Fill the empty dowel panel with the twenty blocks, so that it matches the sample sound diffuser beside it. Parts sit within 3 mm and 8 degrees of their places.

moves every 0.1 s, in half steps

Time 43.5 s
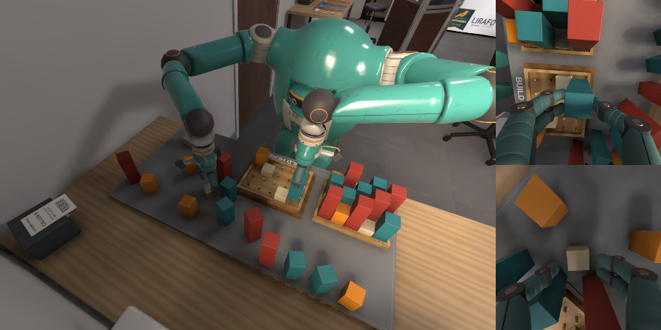C547 R470640364500600500454500589055t500463645i512535646m488535646e441578433 L537621354501600501459501409033t500525645i512476647m488476646e609547342

L500516500
L500518500
L500518500
L500518500
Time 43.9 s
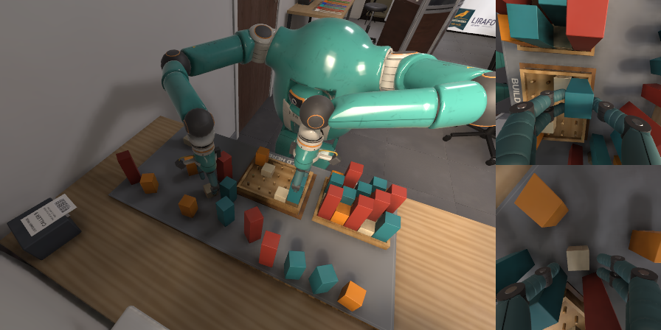C547 R470640364500600500454500589055t500463645i512535646m488535646e441578433 L537624354502600500459501409033t500525645i512476647m488476646e608549342

L500518500
L500516500
L500516500
L500514500
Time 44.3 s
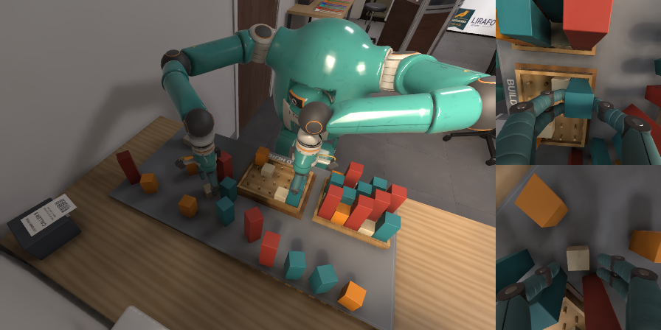C547 R470640364500600500454500589055t500463645i512535646m488535646e441578433 L537628354502600500459501409033t500525645i512476647m488476646e608551341

L500510500
hold
L500502500
hold
hold
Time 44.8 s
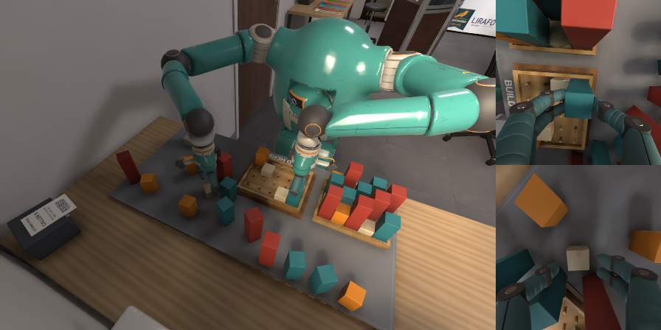C547 R470640364500600500454500589055t500463645i512535646m488535646e441578433 L537630354502600500459501409033t500525645i512476647m488476646e607552341

R498516500t500504500i500496500m500496500 Lt500487496i500511497m500510498
R498532500t500505500i500495500m500495500 Lt500496499i500504499m500503499
R498532500i500495500 Lt500501500i500499500m500499500
R498520500t500505500i500495500m500495500 L500496498t500502500i500498500m500498500
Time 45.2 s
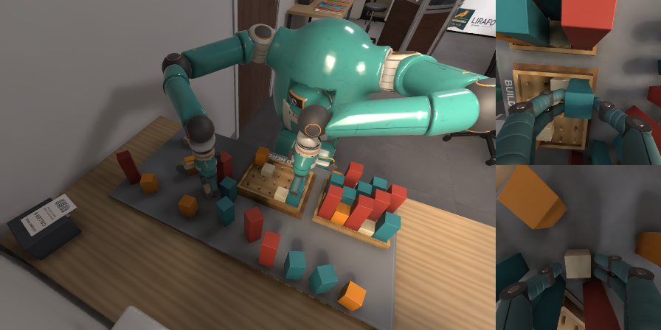C547 R470645364500600500454500589046t500468645i512531646m488531646e442580433 L537630354502600500459501409036t500527645i512475647m488474646e607552341

R500510500t500504500i500495500m500495500 L500484498t500503500i500497500m500497500
Rt500504500i500495500m500495500 L499470496t500504500i500496500m500496500
R500500500t500504500i500495500m500495500 L496460481500496500500t500508500i500491500m500492500
Rt500504500i500495500m500496500 L495458460500492500500m500493500
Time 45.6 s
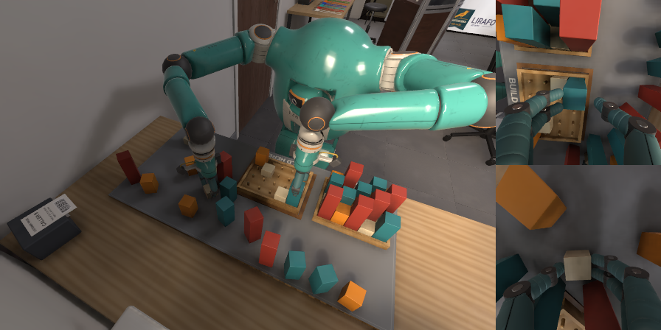C547 R470646364500600500454500589036t500472645i512525647m488525646e442581433 L536623351502600500461501408048t500533645i512468647m488468647e608550342

Rt500499500i500495500m500495500 L491462430500486500500e503484505
Rt500506499i500496499m500496499e500492498 L488470407500482502500
R500498500t500513496i500492497m500492497 L488480399500480502500
R498494500t500520493i500489496m500489496 L486488396500478500500m500499500
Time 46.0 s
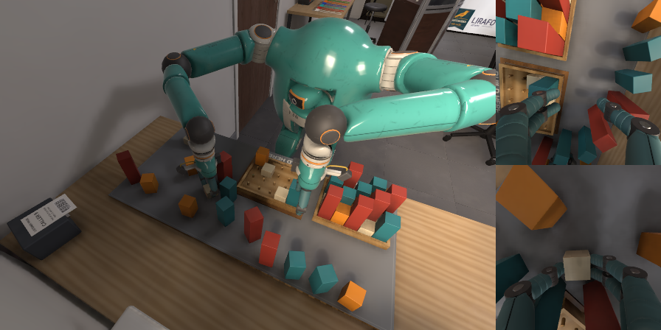C547 R470646364500600500454500589033t500473645i512524646m488524646e442580433 L534617331500600501474501404054t500536645i512465647m488465646e608548342

R500484500t500518494 L486496396498478500500
R500466500i500487497m500487497 L484502396498480502500
R500438500 L486510398498480502500
R502416498i500487496 L488518407498480502500
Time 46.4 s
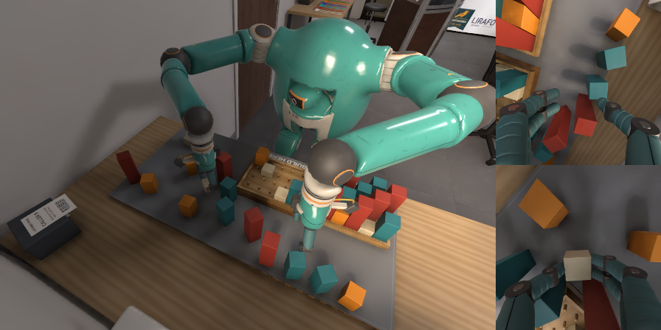C547 R470636364500600500454500589033t500474645i512524647m488524646e441576433 L530618309500600501489501401054t500536645i512465647m488465646e599553342

R514410493500496500500 L491526430498486500500
R528416486500490500500 L495534458498492500500
R551432475500482500500 L498530481
R569450468500476500500 L499520494
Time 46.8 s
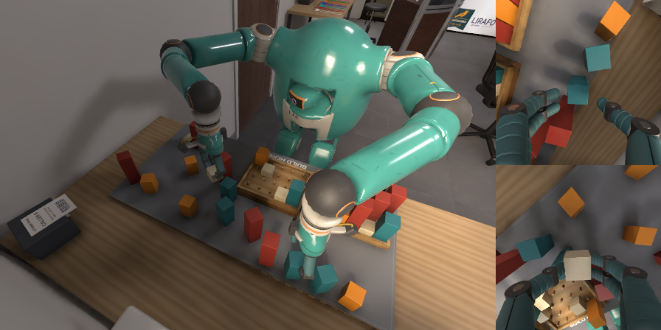C547 R478619360500600500445500584033t500474645i512524646m488524647e444569429 L530624301500600500495500400054t500536645i512465647m488465646e592560342

R579470475500470500500 L500512500
R581486485500466500500 L500508502
R574500506500466500500 L500506500
R565510529500466500500
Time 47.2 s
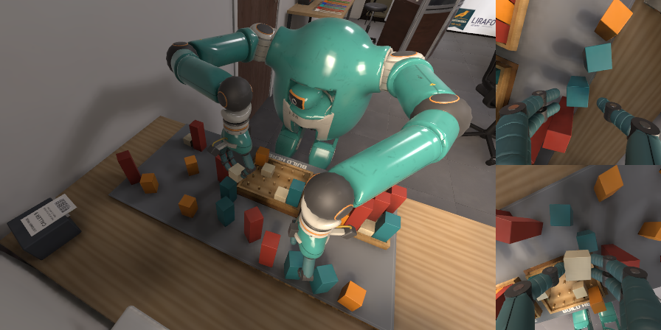C547 R494617359500600500426500568033t500474645i512524646m488524647e451567420 L530626301500600500494500400054t500536645i512465647m488465646e592560342

R556522553500466500500
R546530570500466498500
R534536575500470498500
R525540571500476500500e478514526
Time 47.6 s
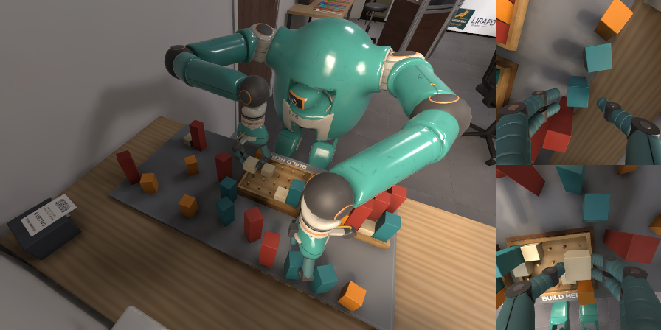C547 R504624374500600500412500548033t500474645i512524646m488524647e449571423 L530626301500600500494500400054t500536645i512465647m488465646e592560342

R515540551500484500500
R508536528502492498500
R504528511502496498500 L500500500
R502518502
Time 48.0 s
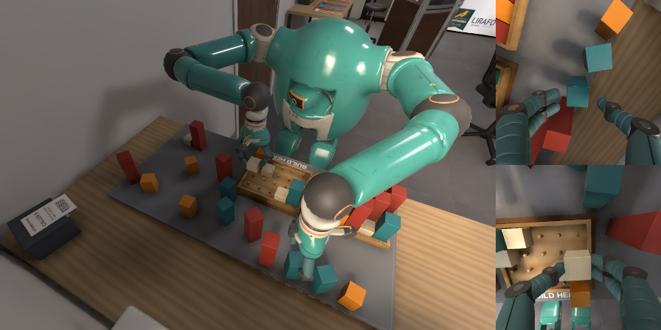C547 R505631379500600500410500543033t500474645i512524646m488524647e446574426 L530626301500600500494500400054t500536645i512465647m488465646e592560342

R500512500
R500508500
hold
hold
hold
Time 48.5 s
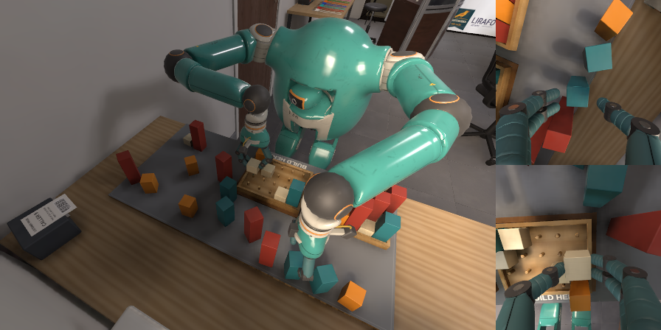C547 R505632379500600500410500543033t500474645i512524646m488524647e446575426 L530625301500600500494500400054t500536645i512465647m488465646e592560342

R500508498502500502500
R500516498503500505500
R500520498
R498518500
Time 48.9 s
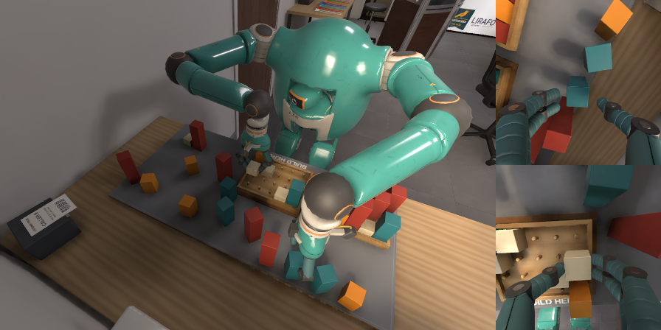C547 R505635379498600502410498543033t500474645i512524646m488524647e448576425 L530626301500600500494500400054t500536645i512465647m488465646e592560342

R498518502
R500518500
R500518500
R500516500
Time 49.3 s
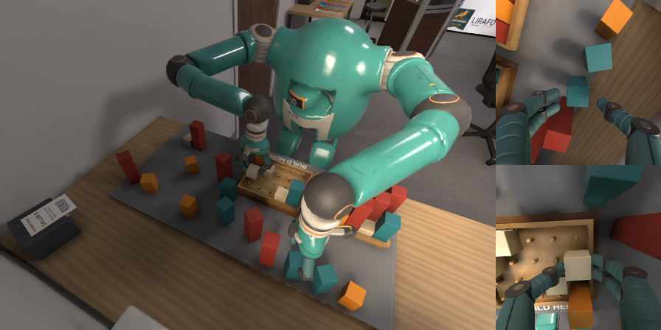C547 R505639379498600502410498543033t500474645i512524646m488524647e447579425 L530626301500600500494500400054t500536645i512465647m488465646e592560342

R500516500
R500518500
R500516500
R500510500
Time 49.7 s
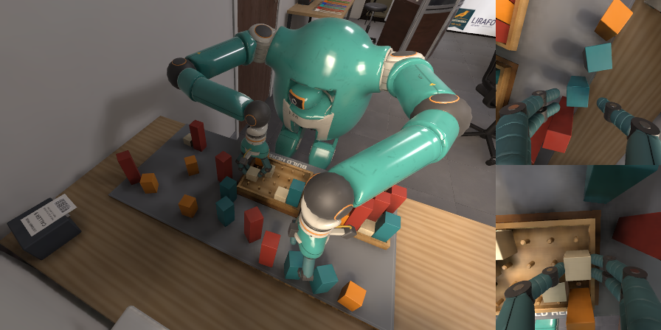C547 R505643379498600502410498543033t500474645i512524646m488524646e448581425 L530626301500600500494500400054t500536645i512465647m488465646e592560342

R500504500
hold
hold
Rt500508498i500493498m500493498 L498520502t500495500i500505500m500505500
Rt500499500i500499500m500499500 L495538503
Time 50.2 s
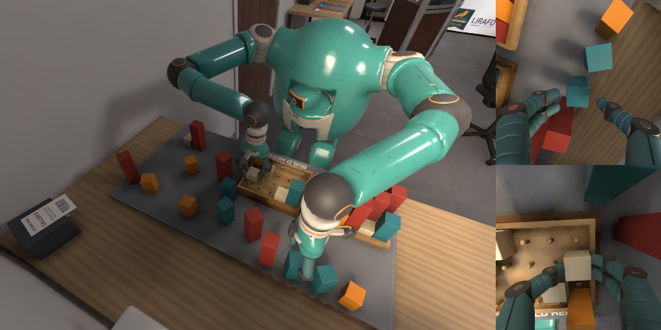C547 R505643379498600502410498543033t500474645i512524646m488524646e448581425 L529627301500600500494500400053t500535645i512466647m488466646e592561342

Rt500499500i500501500m500501500 L498538502t500495500i500505500m500505500
R500498500t500498500i500503500m500503500 L498524500t500495500i500505500m500505500
R500484500t500497500i500504500m500504500 L500512500t500495500i500505500m500505500
R500466500t500492500i500509500m500509500 Lt500495500i500506500m500505500
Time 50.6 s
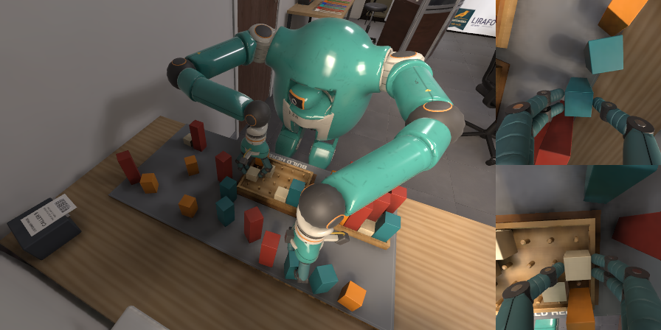C547 R505642379498600502410498543039t500471645i512527647m488527647e448580425 L529633301500600500494500400040t500529645i512472647m488472646e591564342

R493440505500504500500t500492500i500509500m500509500 Lt500495500i500506500m500505500
R485422511500512500500t500495500 Lt500501500i500506500m500505500
R473420521500522500500i500503500 Lt500497499i500503499m500502499
R460430530502530500500 Lt500489497i500507498m500506498
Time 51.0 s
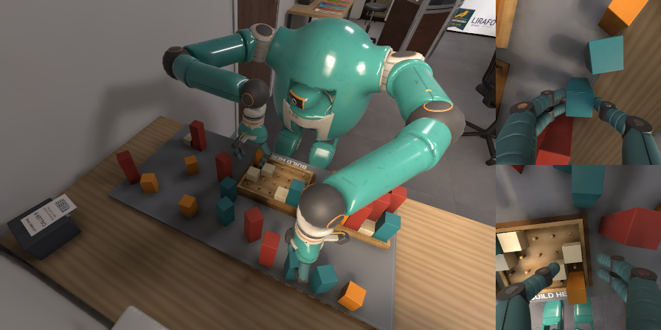C547 R502627381498600501414498551054t500464645i512535647m488535647e445572428 L529633301500600500494500400036t500528646i512476647m488475647e592564342

R453446535500532498500e470462551 L500498500t500482494i500511496m500510497
R453456535500534498500e469466557 L500494500t500481494i500513496m500512497
R453464535500536500500 L500480500i500514495m500513496
R453470535500534500500 L500462502
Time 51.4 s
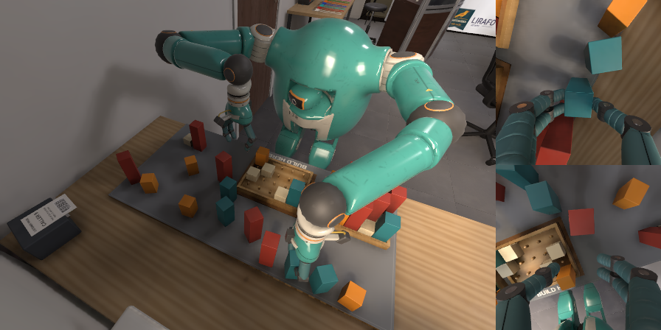C547 R492616389500600501430499571054t500464645i512535647m488535647e438565440 L529631301500600500494500400033t500525645i512476647m488475646e592563342

R453476537502534500500 L503438515500502500500
R453478537502536500500 L508418530500504500500i500514496
R453480537500534500500 L515418553500506500500
R453484535500534500500 L518430574500508500500e552440504
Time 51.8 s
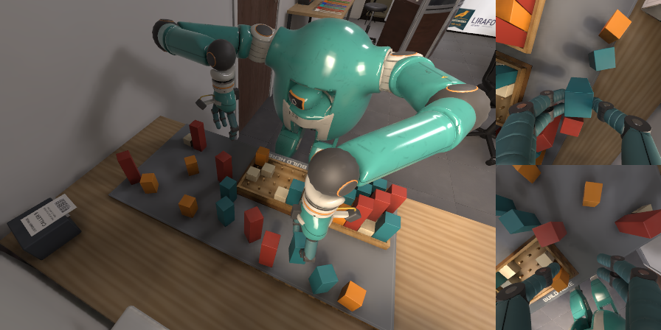C547 R481611397500600501450499587054t500464645i512535647m488535647e434561454 L531616308500600500492500400033t500525645i512476647m488475646e598554342

R453488535500536500500 L519444588500510500500
R453490535500536500500 L518454594502510500500
R453494537502534500500 L515470600502512498500
R453492535500534502500 L508470600502512498500
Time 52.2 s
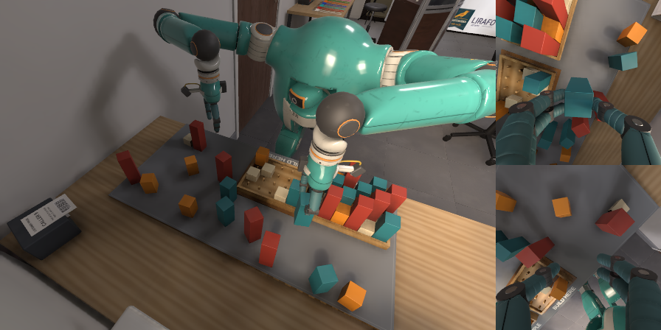C547 R471609405501600501475499597054t500464645i512535647m488535647e432557468 L534605328500600499484499401033t500525645i512476647m488475646e609544343

R453496535500534502500 L499478604502512498500
R453498537500534500500 L491482605502512500500
R451502536500536500500 L481488604502514500500e479478512
R451506534500536500500 L469492602502514498500e464476514
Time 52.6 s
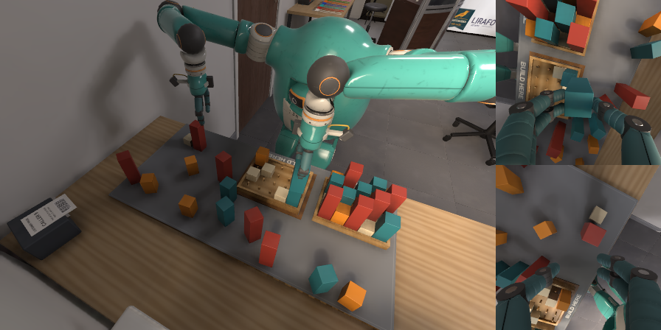C547 R461608412501600500502499600054t500464645i512535647m488535647e432555481 L533601351499600500474500403033t500525645i512476647m488475646e608539345

R453510535500534500500 L460498598500514498500
R453514537500534502500 L450498593500512500500
R453524537500536502500 L443506590502512500500
R453532535500536500500 L440510585502512500500
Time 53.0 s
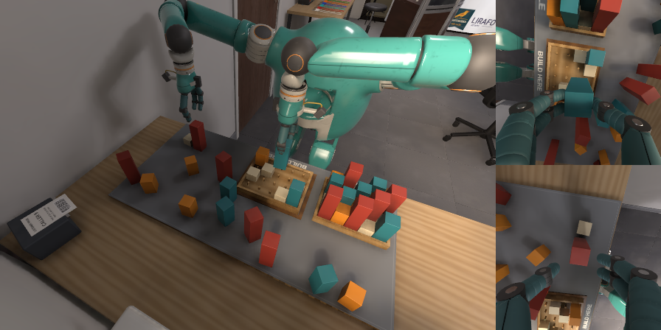C547 R450612420500600500528500596054t500464645i512535647m488535647e435553494 L523602372500600500465500406033t500525645i512476647m488475646e594536349

R453550535500534500500 L439516581502512500500
R458566532500530500500 L441522573502510500500
R473580521500520502500 L453526553500508500500
R488586510500510502500 L471528530
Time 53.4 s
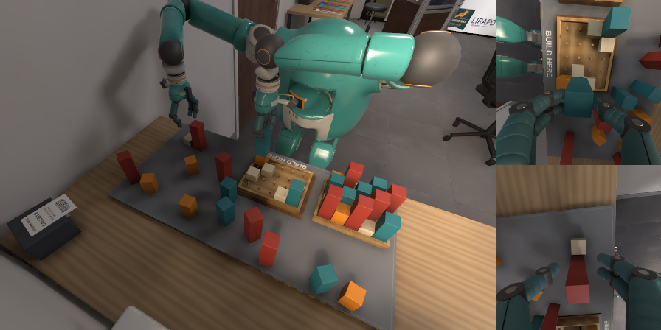C547 R442626427500600500548500588054t500464645i512535647m488535647e437552500 L511606387501600501458501409033t500525645i512476647m488475646e578538355

R497572503 L489526512500502502500
R500552500 L497520503
R502534500 L500514500
R502522500 L500508500
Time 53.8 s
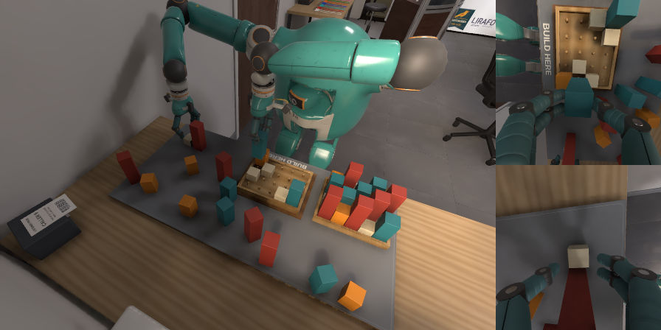C547 R441638427500600500549500587054t500464645i512535647m488535647e435555498 L509611389500600500457500410033t500525645i512476647m488475646e575540355

R500512500
R500508500
hold
hold
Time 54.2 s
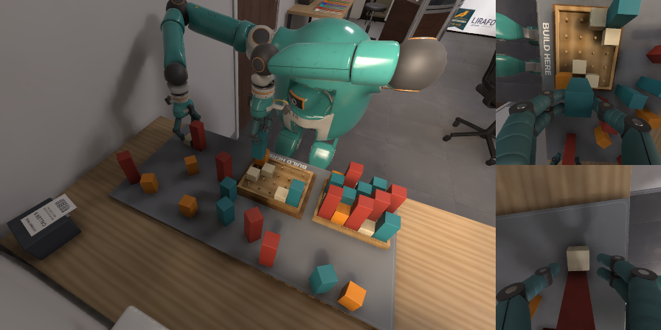C547 R441640427500600500549500587054t500464645i512535647m488535647e435556497 L509611389500600500457500410033t500525645i512476647m488475646e575540355

hold
L502508500
L502516500502498500500
L500518500e500500500
L500518500e495500503
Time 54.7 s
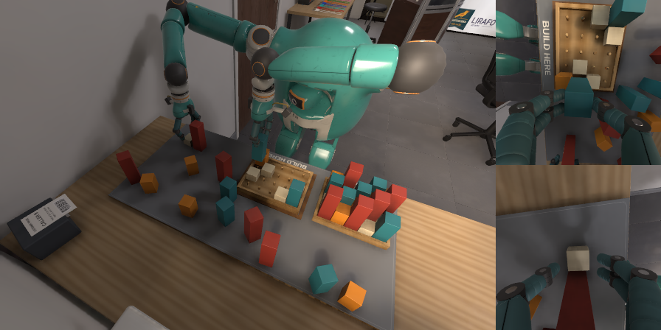C547 R441640427500600500549500587054t500464645i512535647m488535647e435556497 L509614389500600501458501409033t500525645i512476647m488475646e575541355

L500528502e492514498
L500540502
L500544500
L500542500
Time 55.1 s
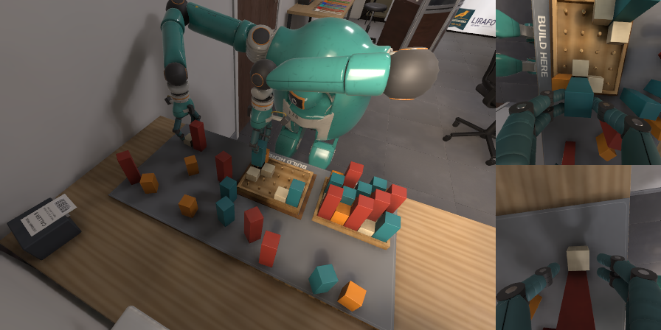C547 R441640427500600500549500587054t500464645i512535647m488535647e435556497 L509622389500600501458501409033t500525645i512476647m488475646e574545354

L500530500
L500520500
L500518500
L500518500
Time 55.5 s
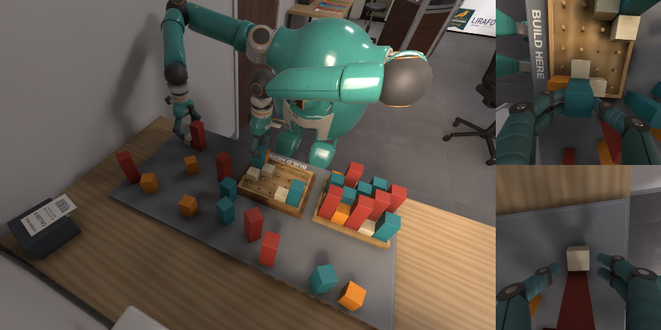C547 R441640427500600500549500587054t500464645i512535647m488535647e435556497 L509627389500600501458501409033t500525645i512476647m488475646e573548354

L500514500
L500508500
L500504500
hold
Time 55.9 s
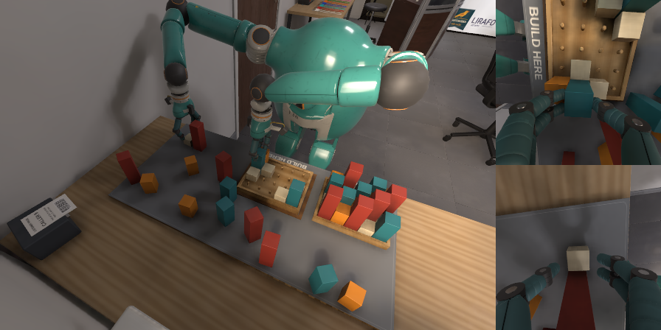C547 R441640427500600500549500587054t500464645i512535647m488535647e435556497 L509629389500600501458501409033t500525645i512476647m488475646e572549354

hold
R498516500t500504501i500496500m500496500 Lt500487496i500511497m500510497
R498532500500502498500i500495500m500495500 Lt500496499i500504499m500503499
R500532502t500505500i500495500m500495500 Lt500501500i500499500m500499500
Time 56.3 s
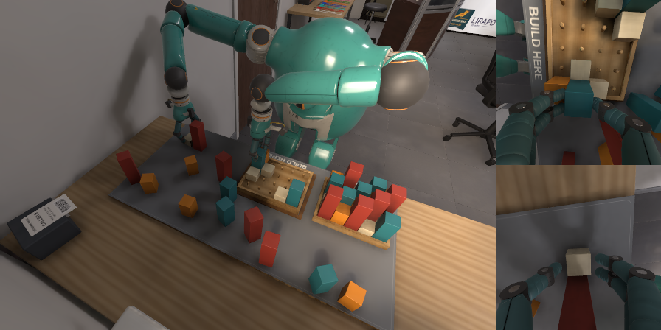C547 R441644427500600500550500587048t500467646i512532647m488532647e434557496 L509629389500600501458501409034t500526645i512475647m488475646e572549354

R502520500t500505500i500495500m500495500 L500496500t500502500i500498500m500498500
R500510500t500505500i500495500m500495500 L500482500t500503500i500497500m500497500
Rt500505500i500495500m500495500 L501468496t500504500i500496500m500496500
Rt500505500i500495500m500495500 L511460480t500508500i500491500m500492500
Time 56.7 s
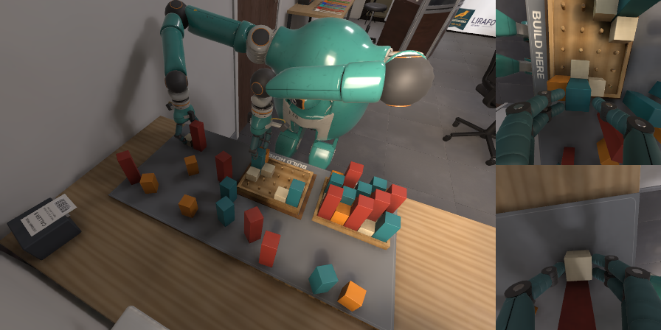C547 R441646427500600500550500587037t500473646i512526647m488527647e434558495 L509625389500600501458501409042t500530645i512471647m488471646e573547354

Rt500505500i500495500m500495500 L522458458500502500500
Rt500503499i500498499m500498499 L536464432500504500500m500495500
Rt500510497i500493498m500493498 L546474412500504500500
R500498500t500516494i500489496m500488496 L550484405500504500500
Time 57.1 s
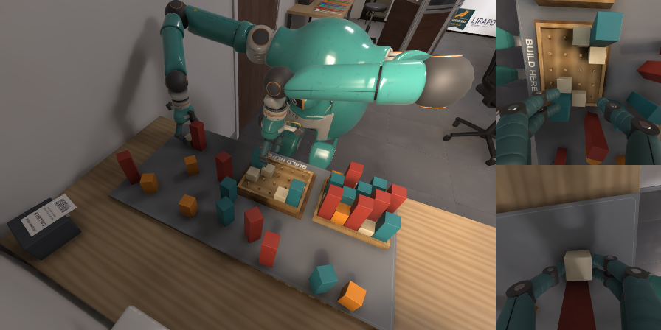C547 R441646427500600500550500587034t500474645i512525646m488525646e434558495 L518618373499600501456501410054t500536645i512465647m488465646e586545348

R500494500t500518494i500487496m500487496 L551490403500506498500e571500477
R500480500i500486496m500486496 L549492402498506498500t500501500
R500464500 L549494402498504500500
R500438500 L551498401498504500500
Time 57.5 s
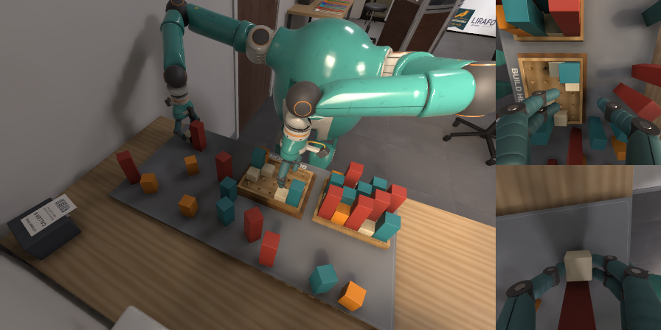C547 R441641427500600500550500587033t500475645i512525646m488525646e435557497 L528616351500600501452500412055t500536645i512465647m488465646e601546344

R500414500 L551502403500504500500
R500402498 L551504403500504500500
R505404497 L551506403500506500500
R521412490 L551506403498506500500
